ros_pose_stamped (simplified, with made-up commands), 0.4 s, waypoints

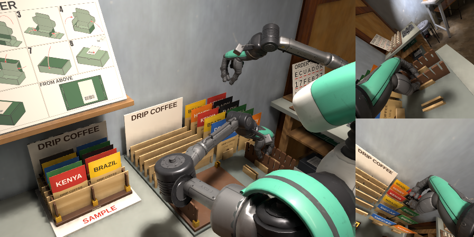R 590 -155 315, 14 0 -99, 99 -1 14, 9, tips 15 35 124, 24 59 126, 6 59 126, -10 40 66, -21 40 59. L 431 -200 76, 0 -13 -99, 0 99 -13, 9, tips 15 -35 124, 23 -59 125, 7 -59 125, -10 -40 66, -22 -39 60. Base. Camera -143 596 784, 69 -50 -52, -58 -81 2
right_pose: {position: {x: 0.5897, y: -0.1550, z: 0.3154}, orientation: {x: 0.707, y: 0.703, z: 0.050, w: 0.050}}
right_gripper: {position: 0.0090}
right_thumb: {thumb_x: 0.0153, thumb_y: 0.0350, thumb_z: 0.1243}
right_index: {index_x: 0.0239, index_y: 0.0587, index_z: 0.1259}
right_middle: {middle_x: 0.0059, middle_y: 0.0593, middle_z: 0.1256}
right_ring: {ring_x: -0.0101, ring_y: 0.0403, ring_z: 0.0665}
right_little: {little_x: -0.0209, little_y: 0.0396, little_z: 0.0594}
left_pose: {position: {x: 0.4309, y: -0.1999, z: 0.0756}, orientation: {x: 0.000, y: -0.998, z: 0.067, w: 0.000}}
left_gripper: {position: 0.0088}
left_thumb: {thumb_x: 0.0146, thumb_y: -0.0350, thumb_z: 0.1240}
left_index: {index_x: 0.0234, index_y: -0.0588, index_z: 0.1251}
left_middle: {middle_x: 0.0067, middle_y: -0.0589, middle_z: 0.1252}
left_ring: {ring_x: -0.0099, ring_y: -0.0404, ring_z: 0.0659}
left_little: {little_x: -0.0217, little_y: -0.0392, little_z: 0.0600}
base: {forward: 0.0000, left: 0.0000, turn_left: 0.000}

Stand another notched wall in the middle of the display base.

right_pose: {position: {x: 0.5897, y: -0.1549, z: 0.3154}, orientation: {x: 0.707, y: 0.703, z: 0.050, w: 0.050}}
right_thumb: {thumb_x: 0.0151, thumb_y: 0.0347, thumb_z: 0.1244}
right_middle: {middle_x: 0.0059, middle_y: 0.0589, middle_z: 0.1256}
right_ring: {ring_x: -0.0101, ring_y: 0.0405, ring_z: 0.0663}
right_little: {little_x: -0.0206, little_y: 0.0395, little_z: 0.0593}
left_pose: {position: {x: 0.4309, y: -0.1999, z: 0.0757}, orientation: {x: 0.000, y: -0.998, z: 0.067, w: 0.000}}
left_gripper: {position: 0.0000}
left_thumb: {thumb_x: 0.0151, thumb_y: -0.0362, thumb_z: 0.1242}
left_index: {index_x: 0.0234, index_y: -0.0528, index_z: 0.1251}
left_middle: {middle_x: 0.0058, middle_y: -0.0556, middle_z: 0.1255}
left_ring: {ring_x: -0.0099, ring_y: -0.0405, ring_z: 0.0655}
left_little: {little_x: -0.0212, little_y: -0.0384, little_z: 0.0593}
base: {forward: 0.0001, left: 0.0000, turn_left: 0.000}
